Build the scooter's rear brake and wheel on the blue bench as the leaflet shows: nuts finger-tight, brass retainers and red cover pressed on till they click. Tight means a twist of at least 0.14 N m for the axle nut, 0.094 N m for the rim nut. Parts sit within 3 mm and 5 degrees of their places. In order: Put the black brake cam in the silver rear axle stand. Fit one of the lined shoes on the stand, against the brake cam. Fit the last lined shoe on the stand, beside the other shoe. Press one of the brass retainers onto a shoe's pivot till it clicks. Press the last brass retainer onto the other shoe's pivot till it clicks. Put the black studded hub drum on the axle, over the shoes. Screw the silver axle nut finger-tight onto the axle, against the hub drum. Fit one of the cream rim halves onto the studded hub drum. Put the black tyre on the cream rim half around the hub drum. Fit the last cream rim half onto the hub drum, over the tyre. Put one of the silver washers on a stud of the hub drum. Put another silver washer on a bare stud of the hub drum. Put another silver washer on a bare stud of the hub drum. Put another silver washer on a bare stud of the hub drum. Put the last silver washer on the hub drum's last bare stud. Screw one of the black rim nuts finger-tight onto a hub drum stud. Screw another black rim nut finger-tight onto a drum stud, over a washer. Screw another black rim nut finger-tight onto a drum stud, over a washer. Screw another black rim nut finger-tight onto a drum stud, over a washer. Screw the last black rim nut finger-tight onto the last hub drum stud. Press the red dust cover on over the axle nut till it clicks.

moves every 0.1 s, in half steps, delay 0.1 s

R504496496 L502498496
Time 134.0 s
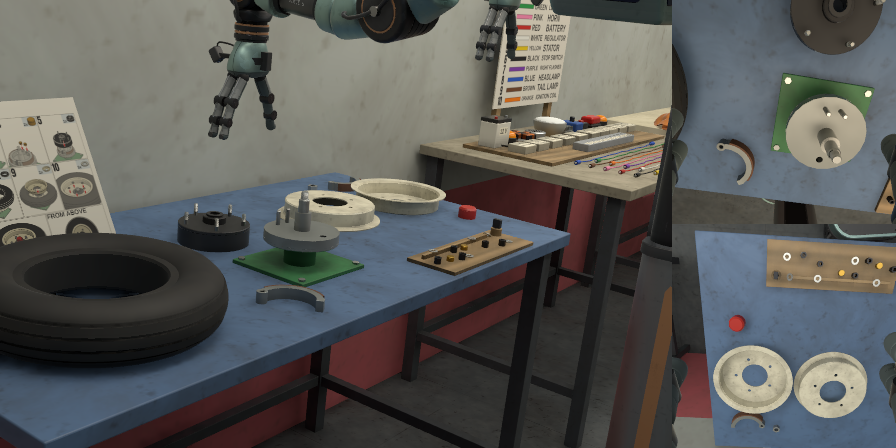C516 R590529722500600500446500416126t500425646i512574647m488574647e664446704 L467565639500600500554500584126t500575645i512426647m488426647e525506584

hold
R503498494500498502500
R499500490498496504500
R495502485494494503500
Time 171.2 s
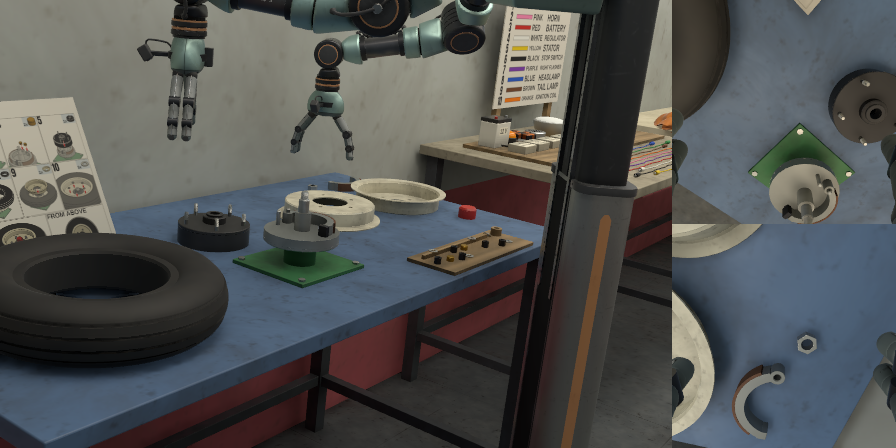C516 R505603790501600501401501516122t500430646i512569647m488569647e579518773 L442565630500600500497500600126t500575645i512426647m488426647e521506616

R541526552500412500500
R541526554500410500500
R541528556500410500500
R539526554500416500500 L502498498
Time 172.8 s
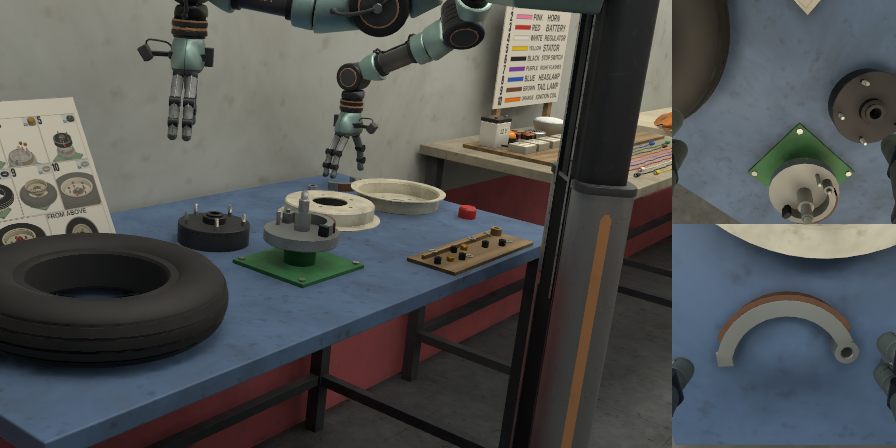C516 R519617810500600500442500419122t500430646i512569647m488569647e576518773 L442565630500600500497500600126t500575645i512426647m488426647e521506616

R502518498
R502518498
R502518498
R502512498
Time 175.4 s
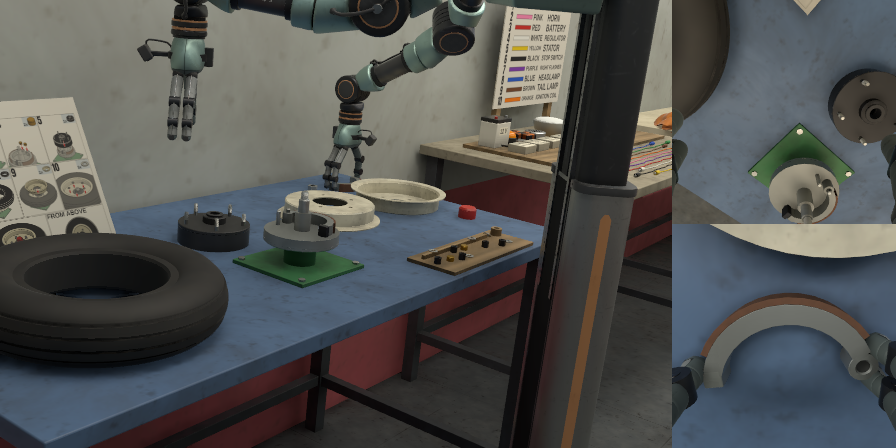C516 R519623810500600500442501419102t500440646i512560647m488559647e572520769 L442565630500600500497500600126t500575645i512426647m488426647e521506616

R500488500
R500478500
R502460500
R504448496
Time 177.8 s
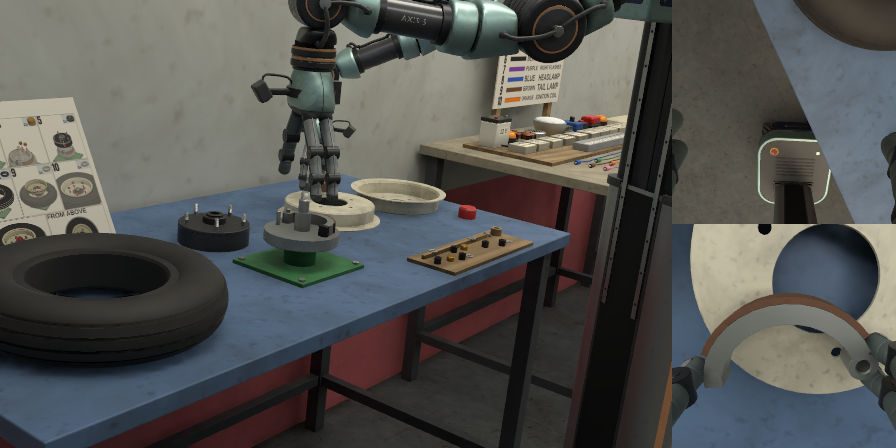C516 R499609737500600501481501402102t500440646i512560647m488559647e569513731 L504565541500600500456500590126t500575645i512426647m488426647e584506560

B482518536
B490511521
hold
hold
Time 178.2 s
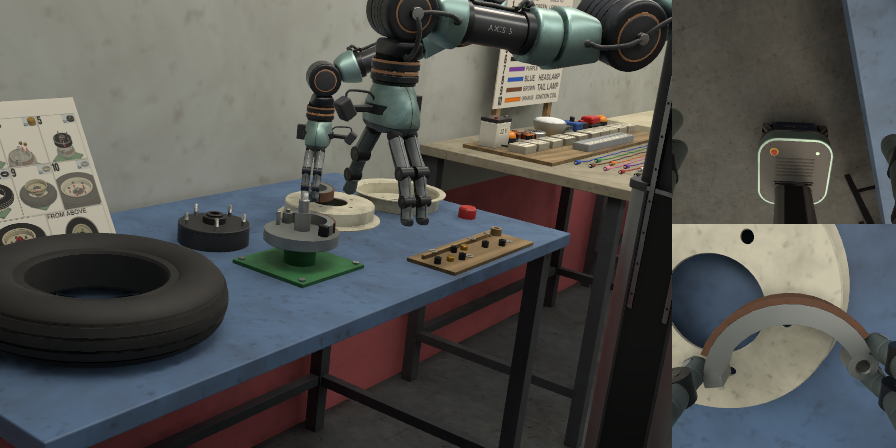C516 R500609721499600501490501401102t500440646i512560647m488559647e569513724 L522564526500600500448500586126t500575645i512426647m488426647e596506553

R498502502498500500500
hold
hold
hold
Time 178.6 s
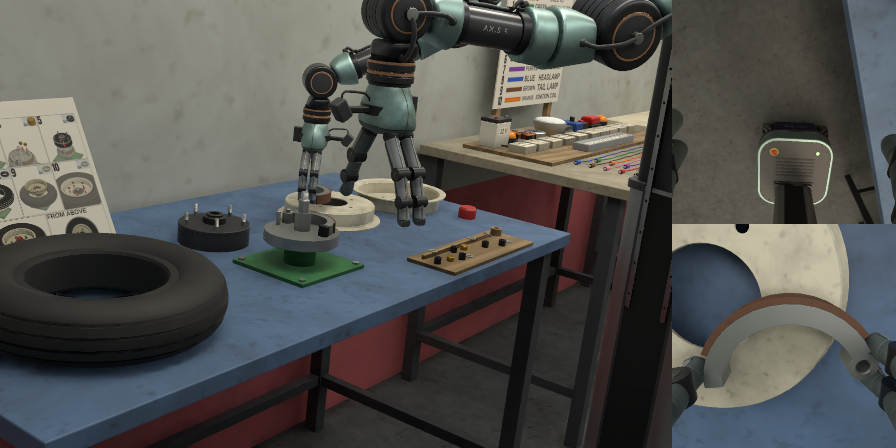C516 R498610722500600500489500401102t500440646i512560647m488559647e569513724 L520565528501600500448500586126t500575645i512426647m488426647e596506554

hold
hold
hold
hold
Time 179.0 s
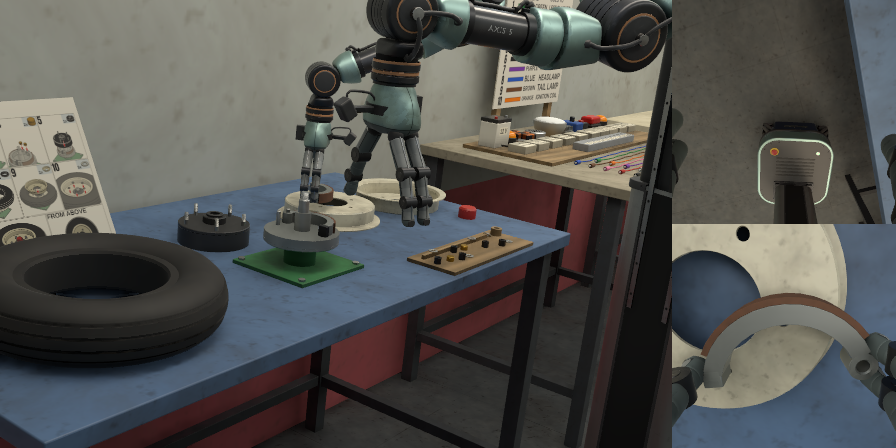C516 R499609721500600500490500401102t500440646i512560647m488559647e569513724 L521565527500600500448500586126t500575645i512426647m488426647e596506554

R502488476500516500500
R501476450500534500500
R499464422500554500500
R497460407500566500500
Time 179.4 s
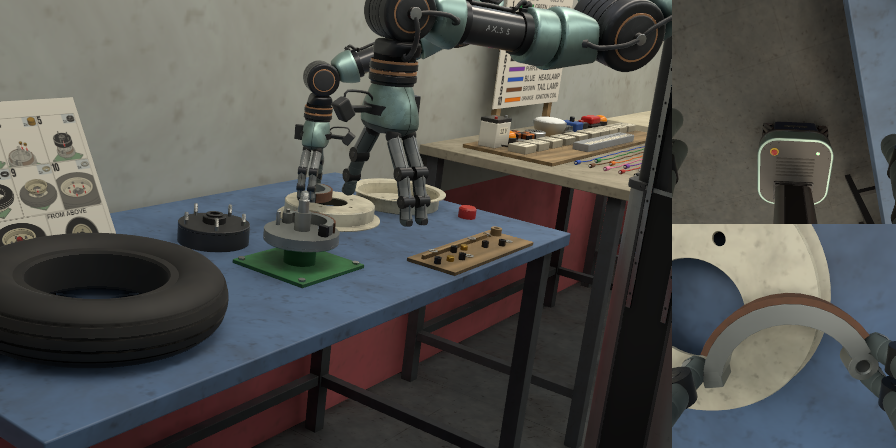C516 R498607715500600500474500403102t500440646i512560647m488559647e570513724 L521564527500600500448500586126t500575645i512426647m488426647e596506554

R494458397500574500500
R494458397500576500500
R496456395500576500500
R496456395500574500500
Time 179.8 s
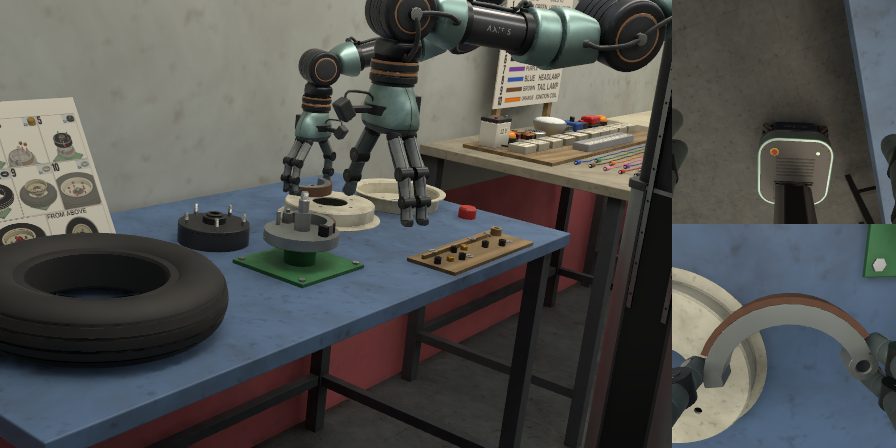C516 R497599694500600501429500429102t500440646i512560647m488559647e569518718 L521565527500600500448500586126t500575645i512426647m488426647e596506554

R496456395500574500500
R496456397500576500500
R494456395498576500500
R494458393498576500500
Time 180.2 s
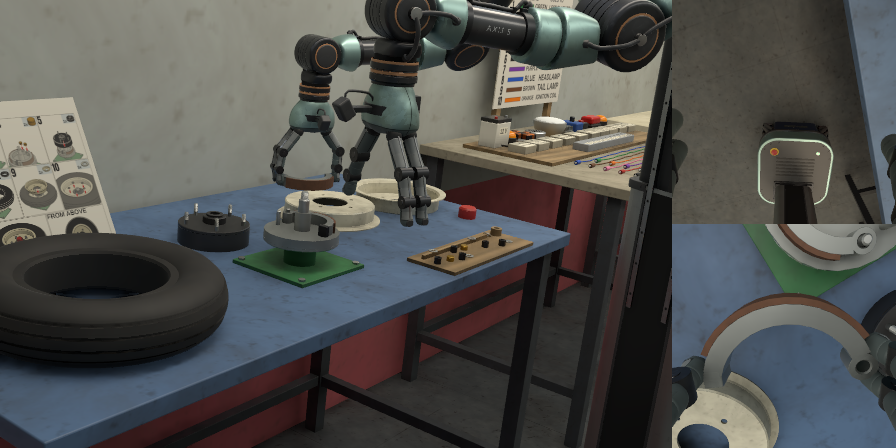C516 R495590673500600501403500476102t500440646i512560647m488559647e567526705 L521565527500600500448500586126t500575645i512426647m488426647e596506554

R496468393500576500500
R496480393500576500500
R497516405500574500500
R498546419500572500500
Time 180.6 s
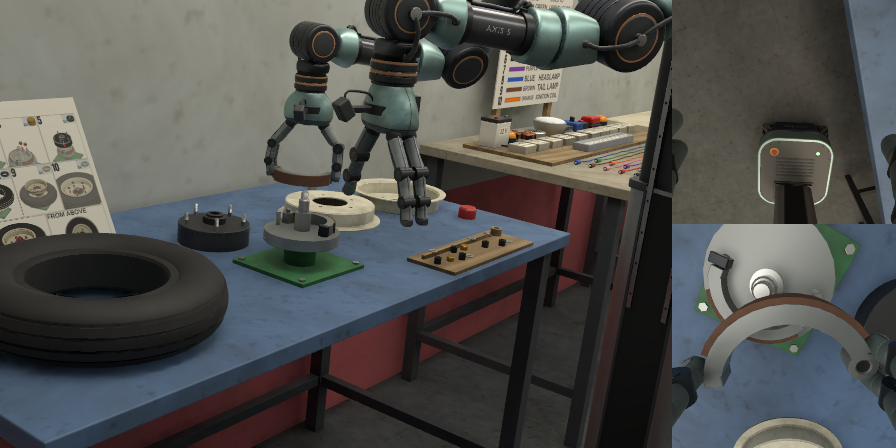C516 R494586651500600500404500529102t500440646i512560647m488559647e565532685 L521565527500600500448500586126t500575645i512426647m488426647e596506554

R501556446500558500500
R501544468500540500500
R503526486500522502500
R502508496498508502500
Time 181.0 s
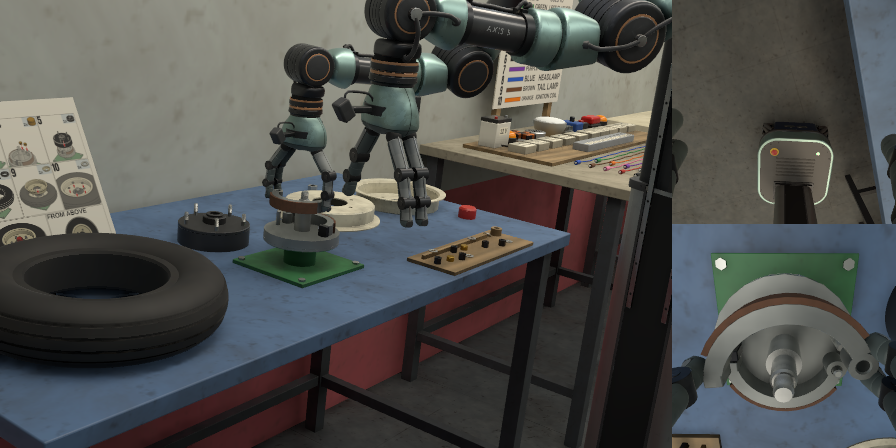C516 R493596640501600500422501562102t500440646i512560647m488559647e565533675 L521565527500600500448500586126t500575645i512426647m488426647e596506554

hold
hold
R502496498500500502500
R502500500500504502500
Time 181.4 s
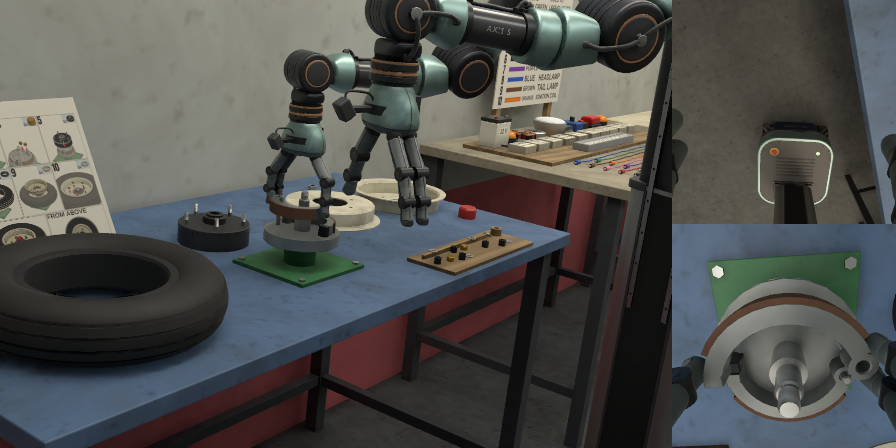C516 R493597640501600500423501563102t500440646i512560647m488559647e565534675 L521565527500600500448500586126t500575645i512426647m488426647e596506554

R504504502500508504500
R506508505
R506508503
R504508500
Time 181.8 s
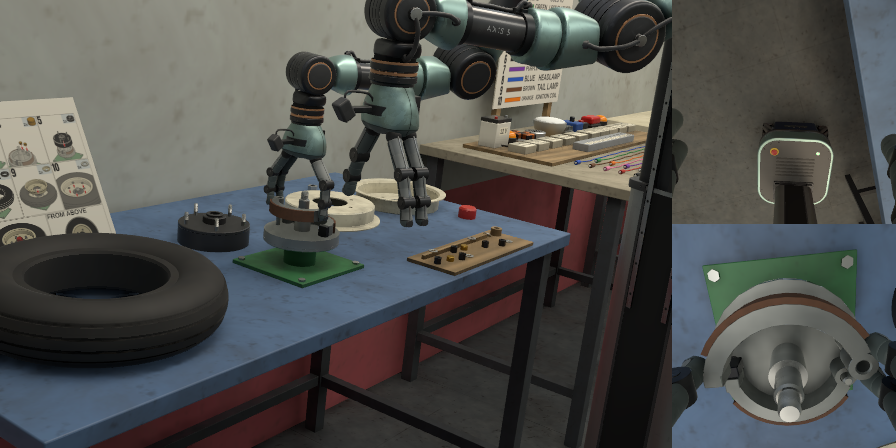C516 R493598641499600499425500566102t500440646i512560647m488559647e566534676 L521565527500600500448500586126t500575645i512426647m488426647e596506554

R502508500
R502508500
R502508500
R502508500
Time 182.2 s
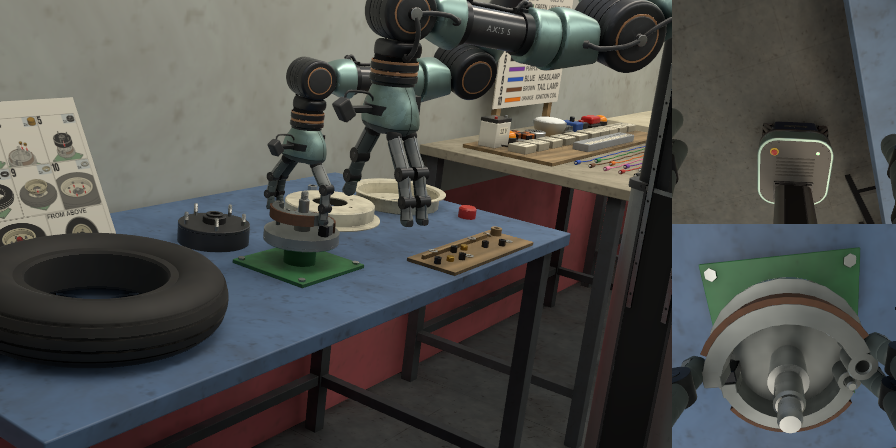C516 R494601641499600500425500566102t500440646i512560647m488559647e566534675 L521565527500600500448500586126t500575645i512426647m488426647e596506554

R502506500
R502508500
R502508500
R502508500
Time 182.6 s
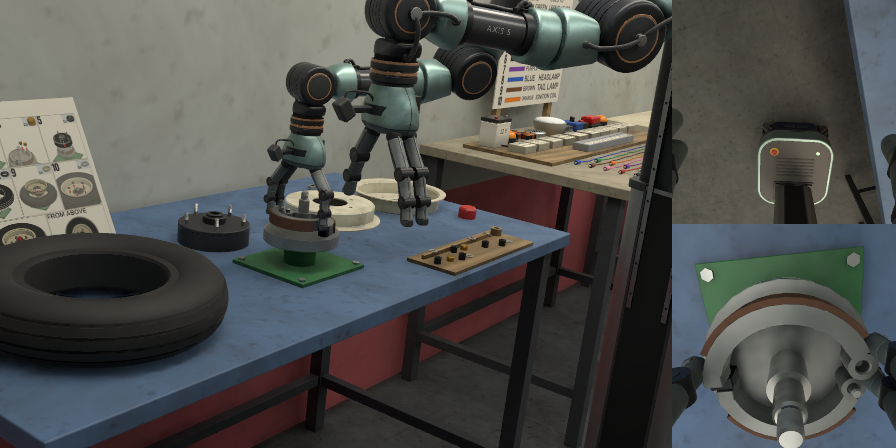C516 R494603641499600499425500566102t500440646i512560647m488559647e566534675 L521565527500600500448500586126t500575645i512426647m488426647e596506554

R502506500
R502508500
R502508500
hold
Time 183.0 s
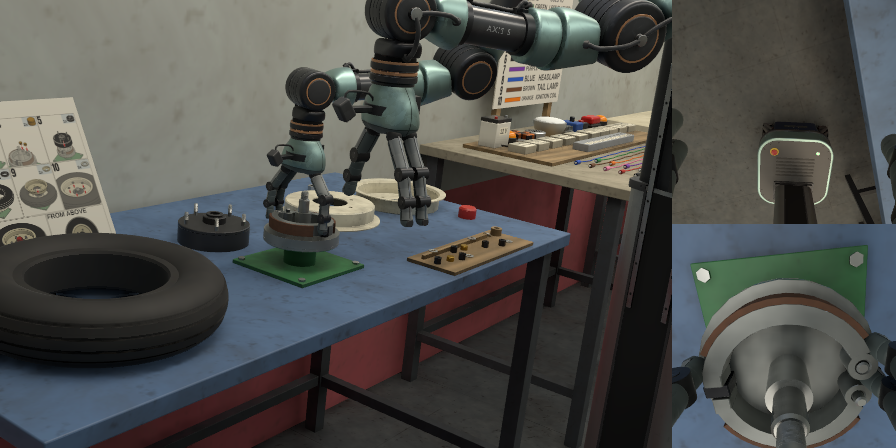C516 R494605641499600500425500566102t500440646i512560647m488559647e566534674 L521565527500600500448500586126t500575645i512426647m488426647e596506554

R502500500
hold
hold
hold
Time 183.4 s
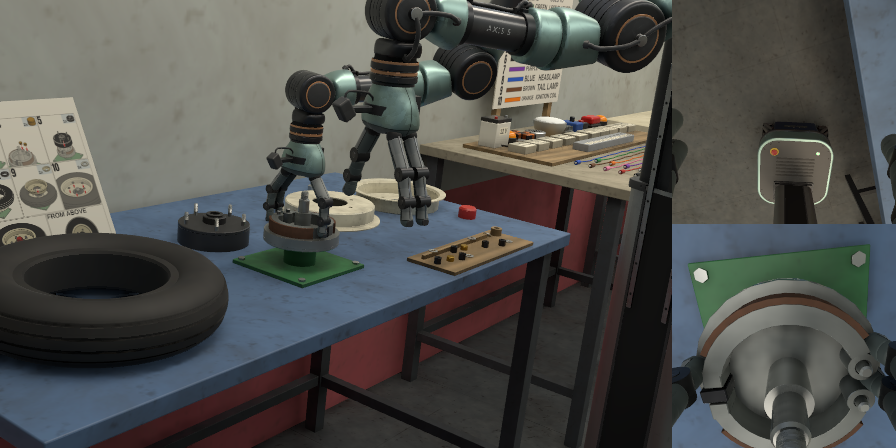C516 R493606641499600499425500566102t500440646i512560647m488559647e566534674 L521565527500600500448500586126t500575645i512426647m488426647e596506554

hold
R502498500500502500500t500514501i500487501m500489501
Rt500503500i500497500m500498500
Rt500499500i500501500m500501500
Rt500498500i500503500m500503500
Rt500497500i500504500m500504500
Rt500494500i500505500m500506500
Rt500493500i500505500m500506500
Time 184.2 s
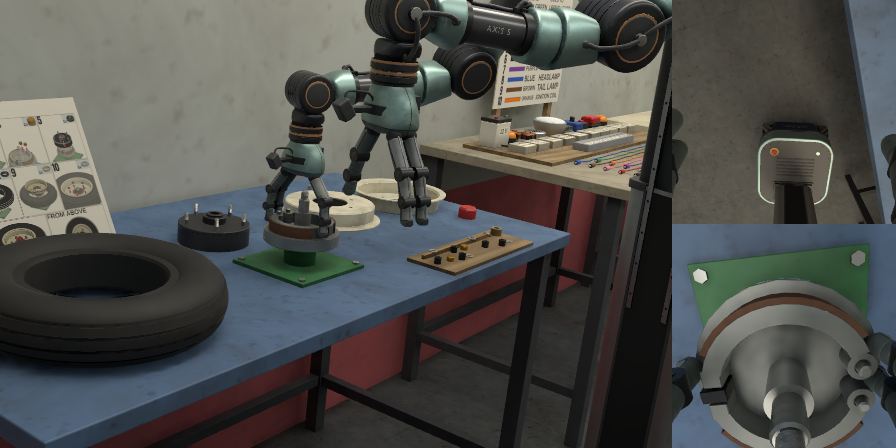C516 R493606641499600499426500567110t500436646i512564647m488563647e566534674 L521565527500600500448500586126t500575645i512426647m488426647e596506554

Rt500495500
Ri500502500
R504494500t500506500i500496500m500497500
R504476500t500515500i500488500m500489500
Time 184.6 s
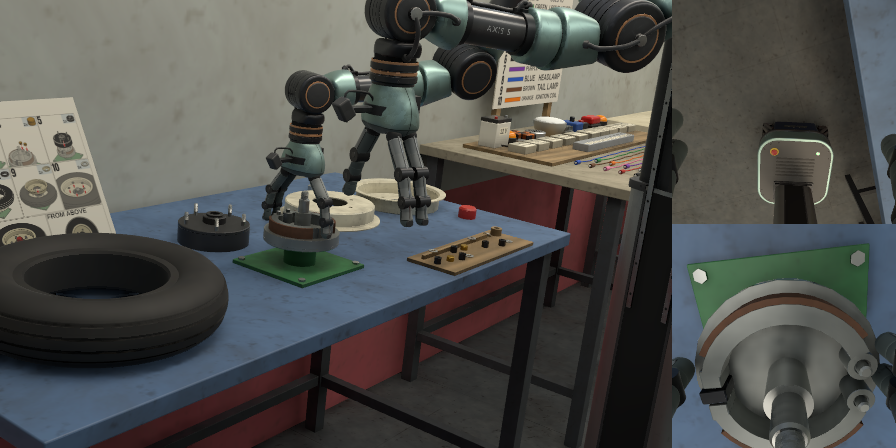C516 R493606641499600499426500567121t500430645i512568647m488568647e566534674 L521565527500600500448500586126t500575645i512426647m488426647e596506554

R504452500t500513500
R502422500t500509500i500489500m500490500
R510406505500496500500t500504500i500489500m500490499
R537416518500478500500t500503500i500489500m500490500
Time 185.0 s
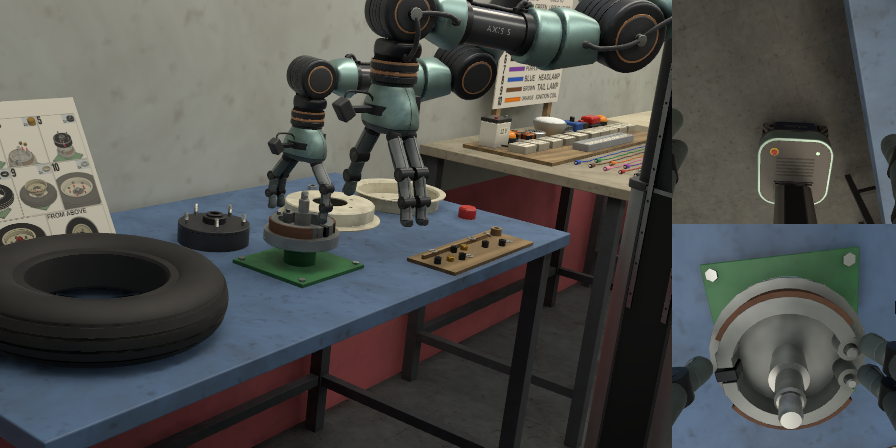C516 R494594641499600499425499567094t500444646i512555647m488556647e566534678 L521565527500600500448500586126t500575645i512426647m488426647e596506554

R569440533500456500500t500504500i500489498m500489500
R592468545500440498500t500507500i500489492m500488494
R600492550500436498500t500508500i500488488m500489491
R602514550500434498500t500509497i500488486m500487484
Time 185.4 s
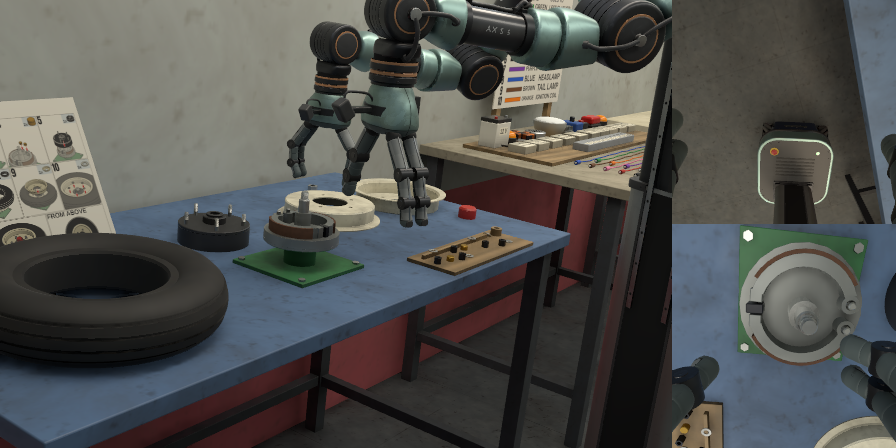C516 R507584648499600499408499540074t500450646i512540643m488542644e577535694 L521565527500600500448500586126t500575645i512426647m488426647e596506554

R598528548500434498500t500508494i500489490m500489488
R594536545502436498500t500508491i500490495m500490493
R594538547502436500500t500510488i500490498m500490497
R596538547500436500500t500511489i500495500m500494500
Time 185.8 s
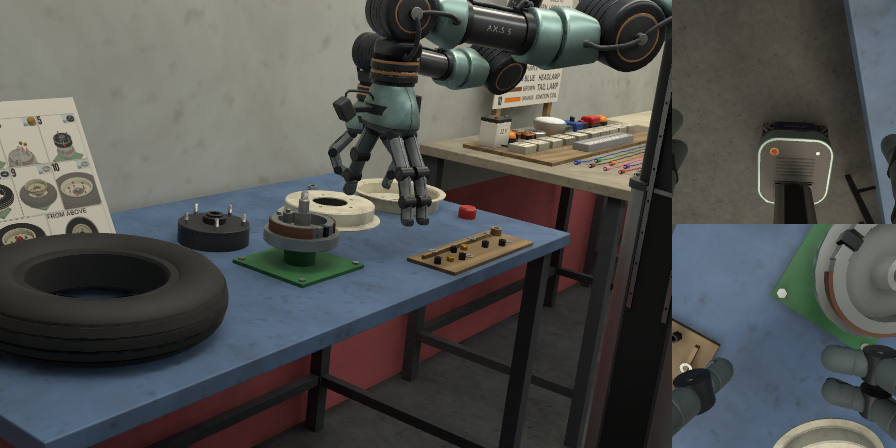C516 R527590658499600500400499494050t500461639i512527631m488528631e592531710 L521565527500600500448500586126t500575645i512426647m488426647e596506554

R596538547500436500500t500509493i500495500m500495500
R594538545500436498500t500507497m500496500
R596538545500434498500t500506499
R594536545500434500500t500506500
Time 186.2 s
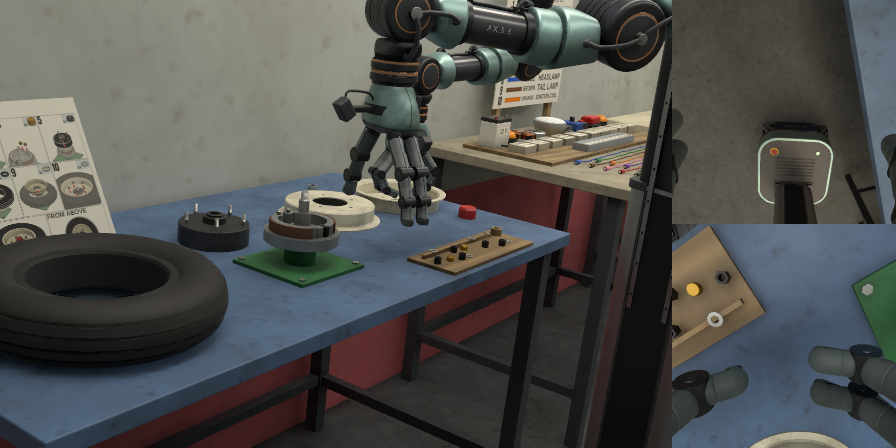C516 R546598668500600499414500450033t500472630i512521631m488522631e606523722 L521564527500600500448500586126t500575645i512426647m488426647e596506554

R594538547500436500500t500505499i500499499m500499499
R596538545500436500500t500508497i500495498m500496498
R596538545500436500500t500500499i500499500m500499500
R594540545502434500500t500503499i500496499m500496499
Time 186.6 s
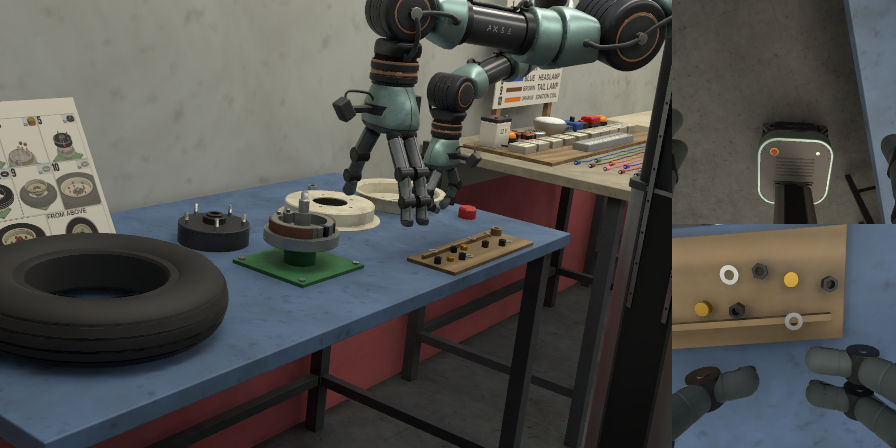C516 R566607677500600499445500416023t500479628i512519630m488519630e620514728 L521565527500600500448500586126t500575645i512426647m488426647e596506554

R584542542502436502500t500499502i500502501m500502501
R556544527500448502500
R527544513500462500500
R506530501500480500500
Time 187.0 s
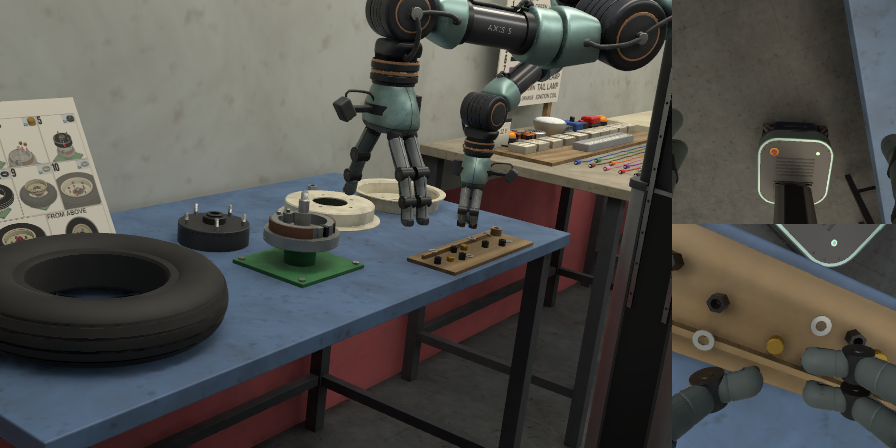C516 R580616684499600500483500401024t500479629i512519630m488520630e630512726 L521564527500600500448500586126t500575645i512426647m488426647e596505553

R502510498500492500500
hold
R502498500
hold
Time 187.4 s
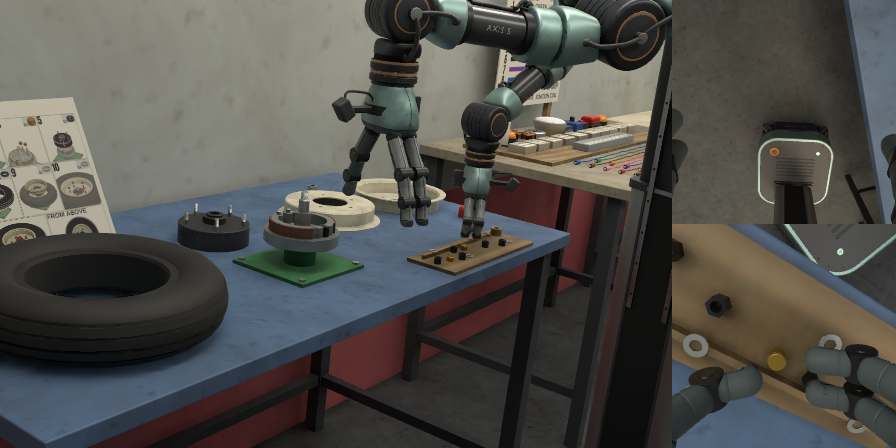C516 R580618684500600500489500401025t500478630i512520630m488520630e631513725 L521565527500600500448500586126t500575645i512426647m488426647e596506553

R502506502500504500500
R502514504500506500500
R502518504500508500500
R502520504500508500500
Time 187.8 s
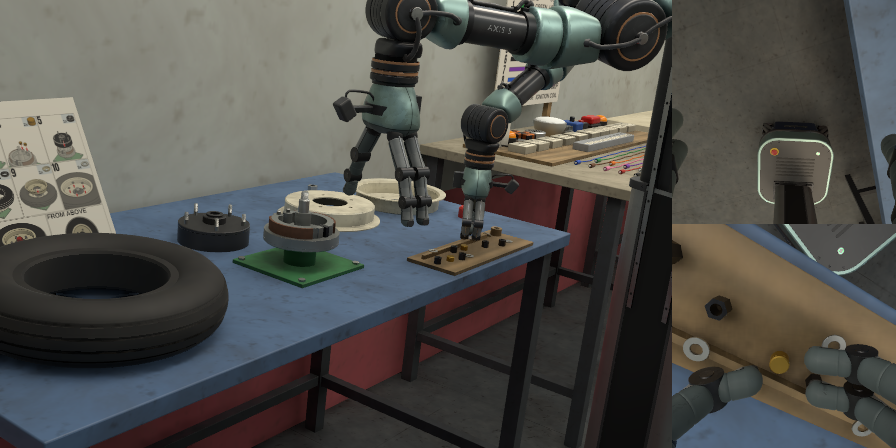C516 R580621685500600500487500401025t500478630i512520630m488520630e630514724 L521565527500600500448500586126t500575645i512426647m488426647e596506554

R502522502
R502522500
R502516500
hold
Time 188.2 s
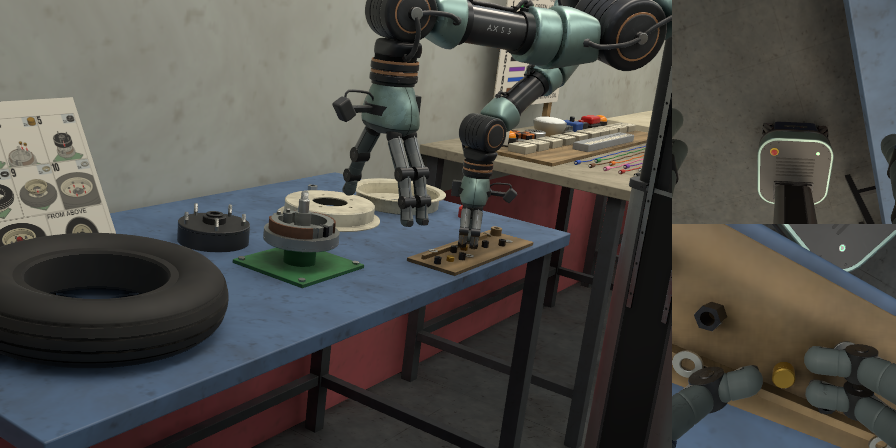C516 R580625685500600500484500401025t500478630i512520630m488520630e630516721 L521565527500600500448500586126t500575645i512426647m488426647e596506554

R502502500
Rt500505500i500496500m500496500
Ri500495500m500495500
Rt500505500
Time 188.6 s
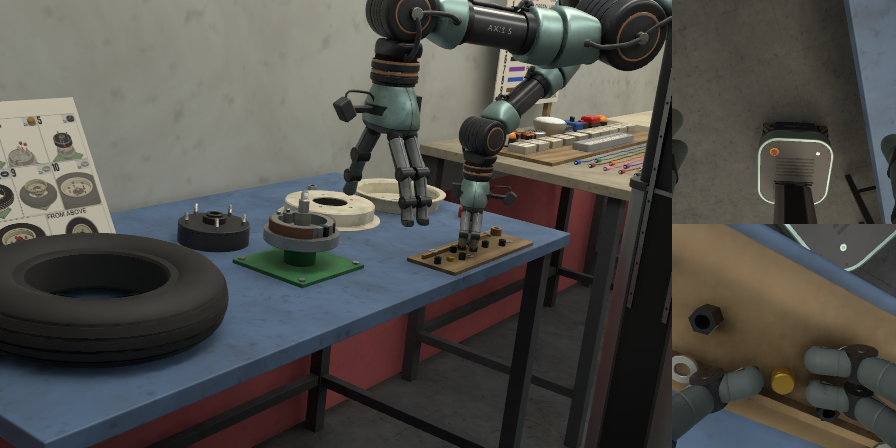C516 R580626686500600500484500401021t500481629i512519631m488519630e630517721 L521565527500600500448500586126t500575645i512426647m488426647e596506554

Ri500495500m500495500
Rt500503500i500495500m500495500
Rt500503500i500495500m500495500
Rt500504500i500495500m500495500
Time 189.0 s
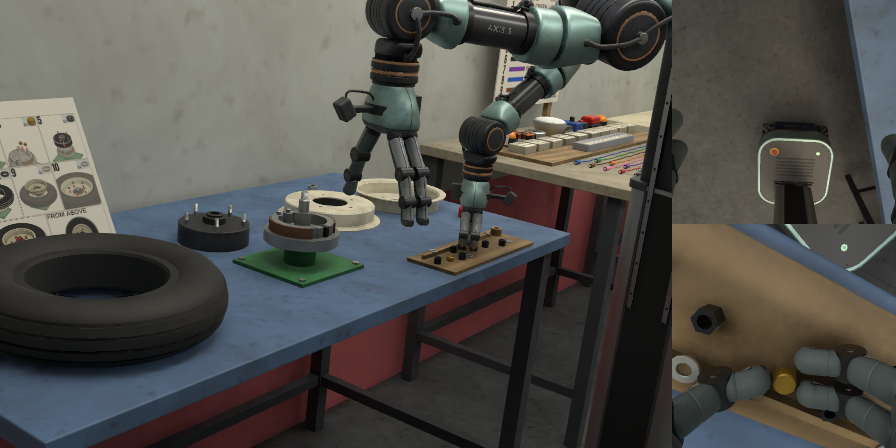C516 R580626686500600500484500401012t500484629i512513631m488513630e630517721 L521565527500600500448500586126t500575645i512426647m488426647e596505553

Rt500504500i500495500m500495500
Rt500499500i500495500m500499500
Rt500499500i500495500
Rt500502499i500500499m500498499
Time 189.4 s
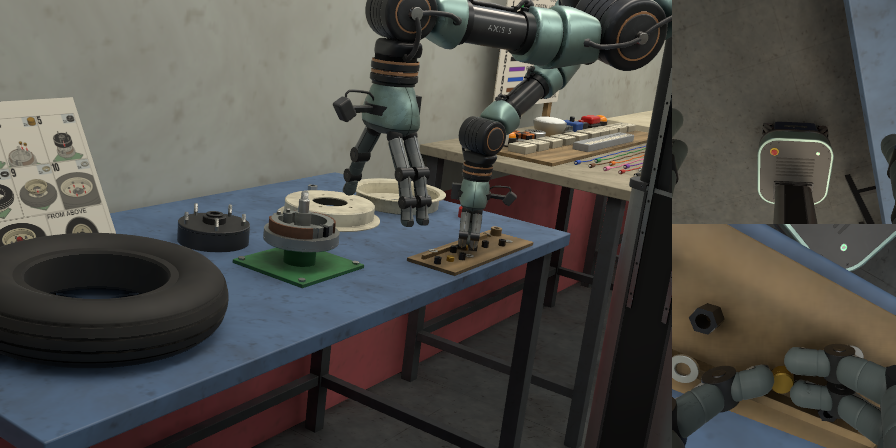C516 R580626685500600500484500401007t500485630i512507631m488511631e630517721 L521565527500600500448500586126t500575645i512426647m488426647e596505553

Rt500504498i500500498m500497498
Ri500500499
R502498500t500505498m500496498
R502492500i500498500m500495498
R500482498500502500500t500505498
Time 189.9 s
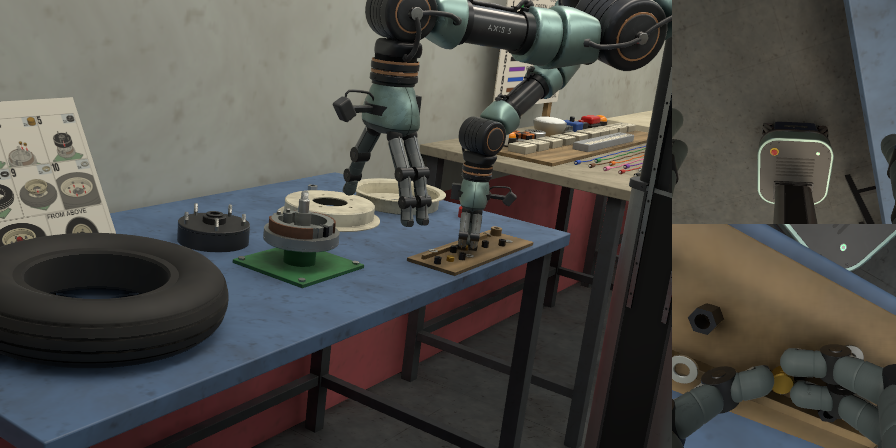C516 R580626686500600500484500401006t500486629i512506629m488511631e630516721 L521565527500600500448500586126t500575645i512426647m488426647e596506553

R490470495500504500500
R473462489500506500500t500502499i500501500m500495498
R442460480500512500500
R412462470500518500500
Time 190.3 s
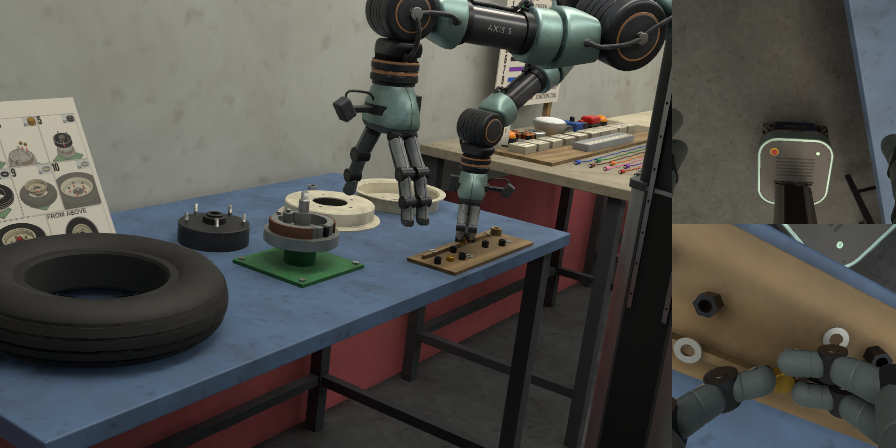C516 R576620684500600500480500402005t500486629i512505629m488512632e626516724 L521564527500600500448500586126t500575645i512426647m488426647e596506554

R397462462500522500500t500503499
R395462462500522500500
R399462464500520500500
R395460464500522500500
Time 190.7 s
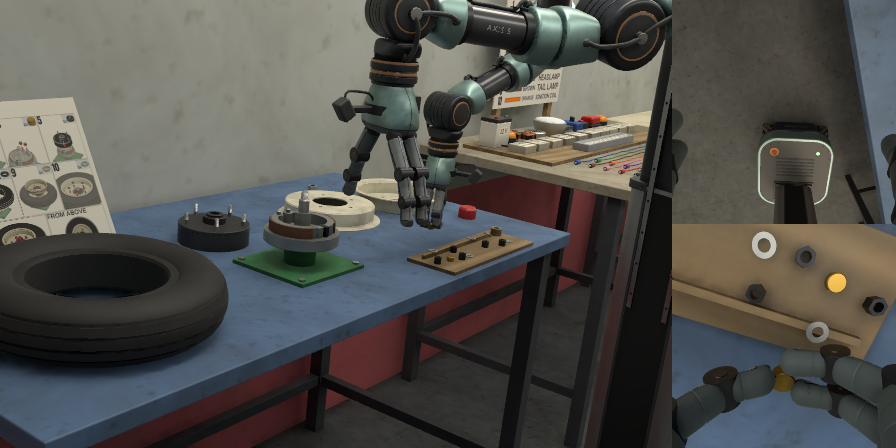C516 R555612677500600500466500406005t500486630i512506629m488511632e610522722 L521565527500600500448500586126t500575645i512426647m488426647e596506554

R395462462500522500500m500495497
R399462462500522500500
R397462462500522502500
R397462464502522502500
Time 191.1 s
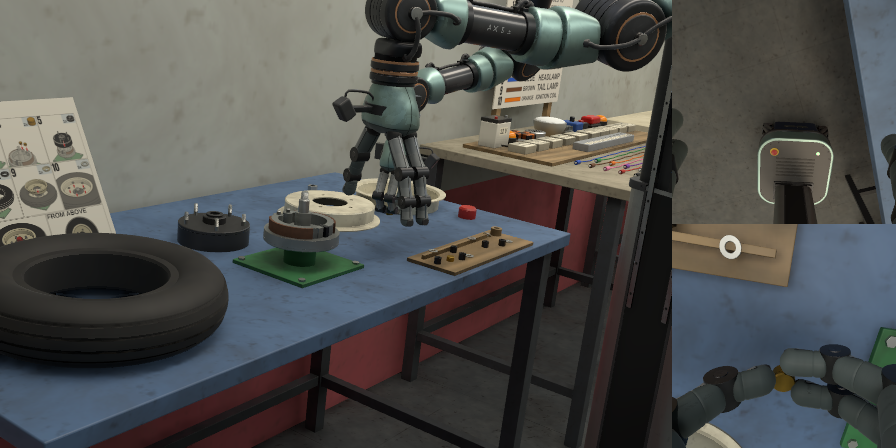C516 R533604669500600500451500413005t500486630i512506629m488511632e594529714 L521565527500600500448500586126t500575645i512426647m488426647e596506554

R399462462502522500500
R399462462500522500500
R399462462500520502500
R399466462500522502500
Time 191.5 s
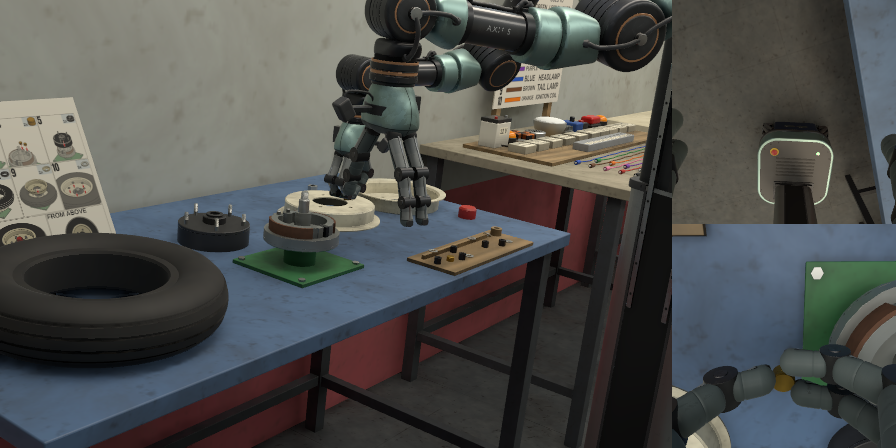C516 R511597662500600500438500421005t500486630i512506629m488511632e577532701 L521565527500600500448500586126t500575645i512426647m488426647e596506554

R403486465500522500500
R413510468500520500500
R438532476502516502500i500499500m500494497
R469540487502512502500
